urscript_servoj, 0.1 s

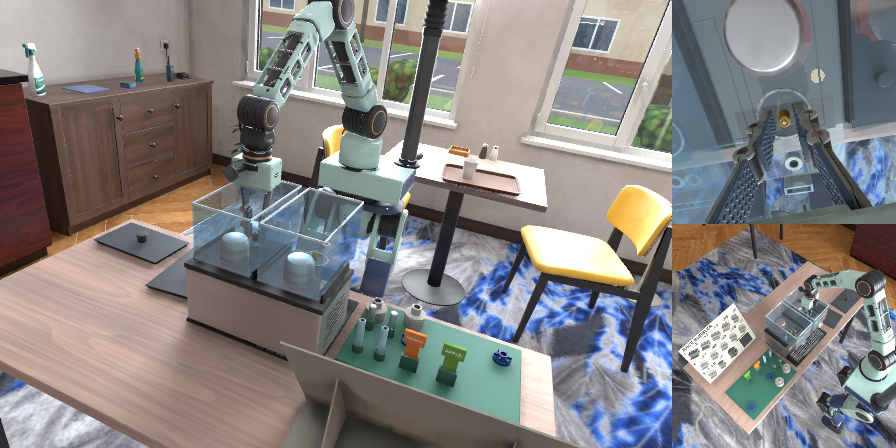R joints 17 32 10 101 -7 48 -8, 519 -83 200, -1 0 -100, 7 -100 0, 24. Torso joints 348. Base. Camera 1327 389 691, -85 -29 -44, -37 92 11
servoj([0.3015, 0.5595, 0.1736, 1.7596, -0.1214, 0.8456, -0.1428])
rq_move(211)
set_torso([0.348])
set_base([0.000, 0.000, 0.0000])

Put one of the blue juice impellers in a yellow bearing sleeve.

servoj([0.3018, 0.5560, 0.1740, 1.7588, -0.1201, 0.8493, -0.1435])
